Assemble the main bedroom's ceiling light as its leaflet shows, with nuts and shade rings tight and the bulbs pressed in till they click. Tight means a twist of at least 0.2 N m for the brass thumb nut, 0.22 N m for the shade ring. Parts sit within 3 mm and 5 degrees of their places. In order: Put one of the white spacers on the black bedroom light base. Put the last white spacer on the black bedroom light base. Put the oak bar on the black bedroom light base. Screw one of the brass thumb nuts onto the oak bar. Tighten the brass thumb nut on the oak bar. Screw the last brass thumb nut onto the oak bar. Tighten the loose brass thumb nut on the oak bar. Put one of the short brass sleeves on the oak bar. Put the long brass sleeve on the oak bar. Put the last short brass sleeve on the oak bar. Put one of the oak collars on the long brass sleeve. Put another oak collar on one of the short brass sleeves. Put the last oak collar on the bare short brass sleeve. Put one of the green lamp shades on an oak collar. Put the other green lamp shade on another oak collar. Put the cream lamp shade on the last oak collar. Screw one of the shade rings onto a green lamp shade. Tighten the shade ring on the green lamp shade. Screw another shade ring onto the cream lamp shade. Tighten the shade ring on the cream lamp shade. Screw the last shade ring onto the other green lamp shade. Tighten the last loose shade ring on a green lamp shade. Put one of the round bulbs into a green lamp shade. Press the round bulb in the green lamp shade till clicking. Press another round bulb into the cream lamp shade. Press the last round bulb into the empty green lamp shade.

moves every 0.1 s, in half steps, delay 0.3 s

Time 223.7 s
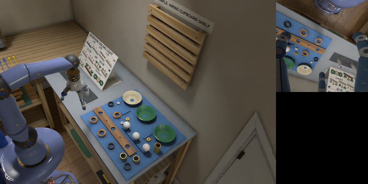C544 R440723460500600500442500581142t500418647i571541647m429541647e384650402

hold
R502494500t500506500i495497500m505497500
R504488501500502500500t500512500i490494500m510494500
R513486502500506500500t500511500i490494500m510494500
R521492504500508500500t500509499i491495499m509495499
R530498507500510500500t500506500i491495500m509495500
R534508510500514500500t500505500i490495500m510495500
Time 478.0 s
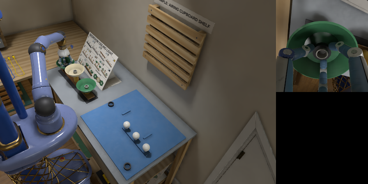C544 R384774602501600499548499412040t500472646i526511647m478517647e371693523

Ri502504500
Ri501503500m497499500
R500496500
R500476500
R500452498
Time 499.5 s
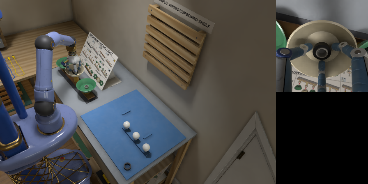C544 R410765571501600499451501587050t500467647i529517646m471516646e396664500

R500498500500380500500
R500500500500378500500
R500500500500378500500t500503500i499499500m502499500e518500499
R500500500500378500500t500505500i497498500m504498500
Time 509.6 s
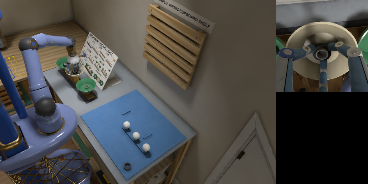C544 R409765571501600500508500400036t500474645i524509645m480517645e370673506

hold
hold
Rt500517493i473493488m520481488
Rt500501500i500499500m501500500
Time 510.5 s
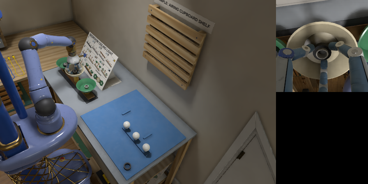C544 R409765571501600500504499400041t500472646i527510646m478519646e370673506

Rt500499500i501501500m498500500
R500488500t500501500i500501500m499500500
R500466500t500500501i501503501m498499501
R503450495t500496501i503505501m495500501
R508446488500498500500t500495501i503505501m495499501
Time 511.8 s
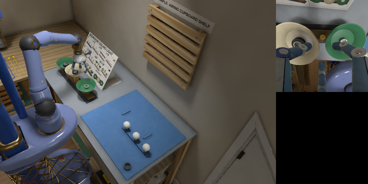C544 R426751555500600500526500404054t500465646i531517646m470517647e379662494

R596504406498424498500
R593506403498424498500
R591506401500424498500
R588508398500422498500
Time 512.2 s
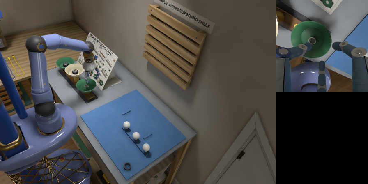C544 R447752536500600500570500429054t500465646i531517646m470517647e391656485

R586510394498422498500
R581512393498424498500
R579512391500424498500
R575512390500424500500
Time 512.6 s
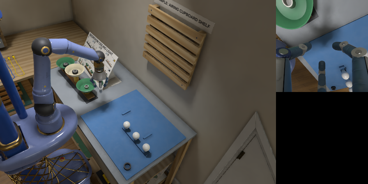C544 R465753514500600500597500477054t500465646i531517646m470517647e401654478

R572514385498424500500
R567514383498424498500
R561516381500422498500e550512495
R556516379500422498500
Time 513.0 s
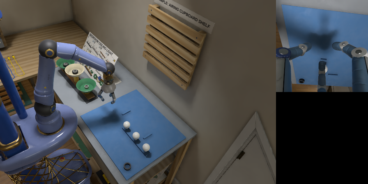C544 R479756494499600500597500524054t500465646i531517646m470517647e410655476

R554518378498424498500
R551518374498424498500
R547520375500424498500
R544520376500424498500
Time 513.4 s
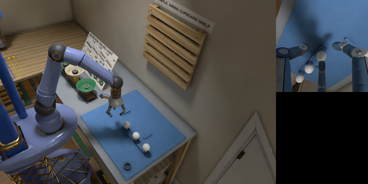C544 R493759466499600500564500577054t500465646i531517646m470517647e421657474

R539522372498424498500
R539526372498426498500
R537528373500432498500
R537530375500442498500e559542438
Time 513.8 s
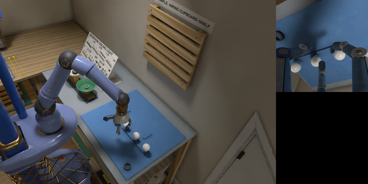C544 R503764439499600500515500599054t500465646i531517646m470517647e435662467

R534534381500454498500e556546441
R532538400498466498500
R525540426498478498500
R518542456500488498500
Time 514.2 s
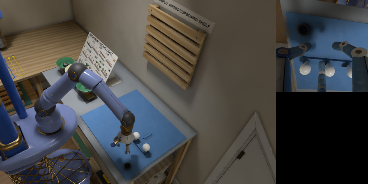C544 R510770412499600500469499595054t500465646i531517646m470517647e448669453

R511532484
R505516495
hold
hold
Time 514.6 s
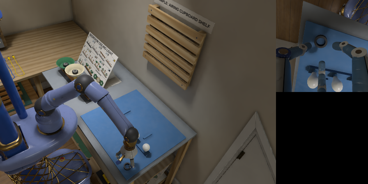C544 R514778399498600500456499590054t500465646i531517646m470517647e456678443

R500500502
hold
hold
R500500502
hold
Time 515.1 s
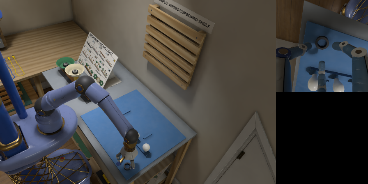C544 R514779398499600500456499590054t500465646i531517646m470517647e457679442

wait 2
R500512500
R500528500
R500544498
R498550500t500502500i498499500m503498499
R498544500t500504500i496498500m505497499
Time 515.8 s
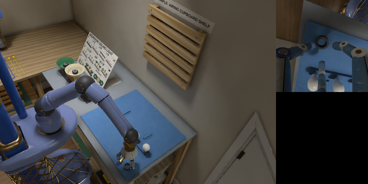C544 R514780399499600500456500590054t500465646i531517646m470517647e457679442

R498532500i496498500m505498500
R500516500t500504500i496498500m504498500
Rt500504500i496498500m504498500
R500500500t500504500i496498500m504498500
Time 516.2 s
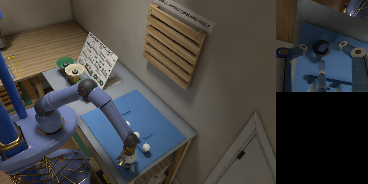C544 R514790398499600500456499590050t500467646i530516646m472516646e460683441

Rt500504500i496498500m504498500
Rt500499500i499500500m500499500
Rt500505498i492496497m508495497
R498498502t500512496i484491493m516491493
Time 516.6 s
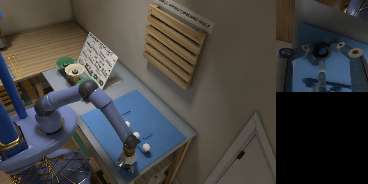C544 R514792398499600500456500590041t500471646i526514646m476514646e461684441

R496486511498496500500t500517494i480488490m521489490
R488470523498490500500m520489490
R474460546500482500500t500515494
R460458567500472500500
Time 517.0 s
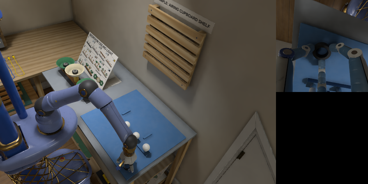C544 R514792399499600500456500590037t500473646i523513646m477513646e461684441

R450456589500462500500
R441456605500454502500e423432533
R436460612500450502500e416436520
R434462614500446502500
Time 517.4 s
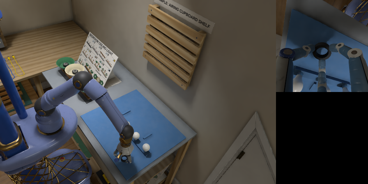C544 R509785407500600499445501584037t500473646i523513646m478513646e454675446

R434464614500444502500
R435468616502444502500
R434470614502446502500
R434472614500446502500
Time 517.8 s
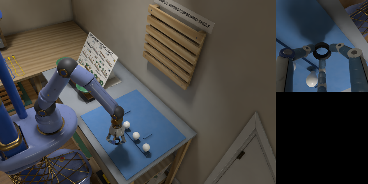C544 R495775433500600499417501556037t500473646i523513646m478513646e437662452

R435474616500444502500
R433476617501444504500
R433476617501444504500
R435478616502446502500
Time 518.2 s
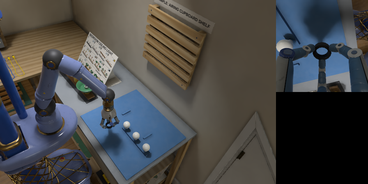C544 R483770454501600499403501524037t500473646i523513646m478513646e421654457

R435480616502446502500
R433480617500446502500
R433482619500444502500
R433484619502444502500
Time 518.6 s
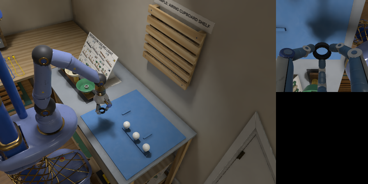C544 R468765481501600499402501480037t500473646i523513646m478513646e409652459

R433488619503446504500
R431490621503446504500
R433494619502450502500e526508532
R435498616502456502500
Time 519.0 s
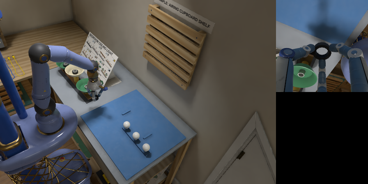C544 R454761506501600499418500443037t500473646i524513646m478513646e404651461

R442504603502466502500
R451514587502476502500
R468526557502486502500
R483534530
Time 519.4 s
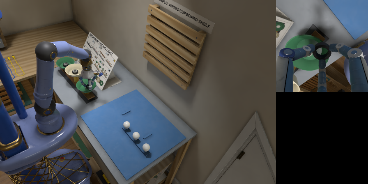C544 R441760530501600498442499419037t500473646i523513646m478513646e409653468

R494524511
R497508505
Ri481490491m518488490
hold
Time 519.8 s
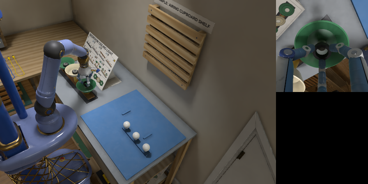C544 R435766540500600499449499414037t500473646i523513646m478513646e415656477

R500502500
R500512498
R500522498
R500522500
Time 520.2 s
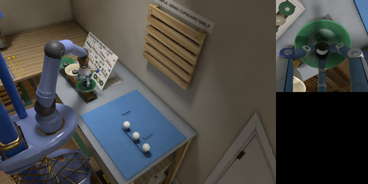C544 R435766541500600499449500414037t500473646i523513646m478513646e416656477

R500520500
R500518500
R500518500
R500512500
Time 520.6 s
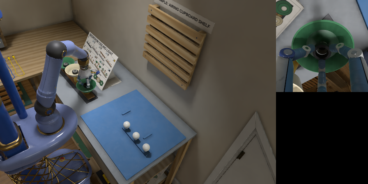C544 R435770541500600499449499414037t500473646i523513646m478513646e417657479

hold
hold
R500502502500550500500t500517493i479487489m521487489
R500502502500600500500t500517492i478486488m522487488
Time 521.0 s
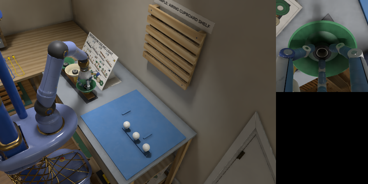C544 R435773540500600499449499414036t500474646i523514646m478513646e419658480

R500502502500622500500t500518492m522486488
R500502502500624500500
R502502502500626500500
R502502502500626500500
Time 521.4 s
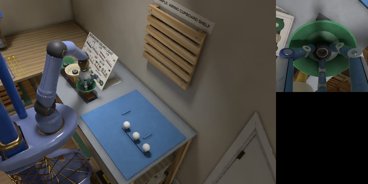C544 R435773540500600499417500445036t500474646i524513646m478513646e417658481

R502502502500624500500
R502502502500626500500
R502502502500626500500
R500502500500626500500
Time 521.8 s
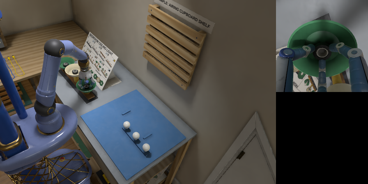C544 R435773540500600499402500519036t500474646i524513646m479513646e414658483

R500502500500626500500
R502502500500626500500i477488488m521486488
R500502500500626500500
R500502500500626500500
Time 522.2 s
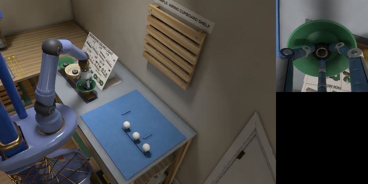C544 R435773540500600499464501593036t500473646i524512646m479513646e411657484

R500502500500624500500
R500502500500626500500
R500502500500626500500
R500502500500624500500e476502511
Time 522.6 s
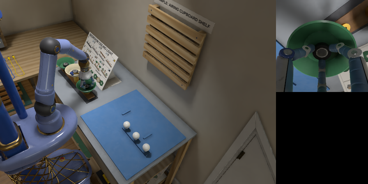C544 R435773540500600499551501586036t500473646i523513646m478513646e408657485

R500502500502626500500
R498502500500624498500
R498502500500626500500
R498502500500626500500
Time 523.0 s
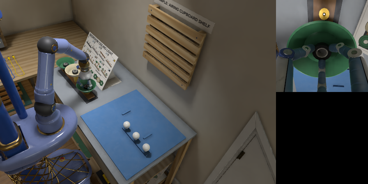C544 R435773540500600499599500515036t500473646i523513646m478513646e404658487

R500502500500626500500
R498502502500626500500
R498502502500626500500
R498502502500624498500
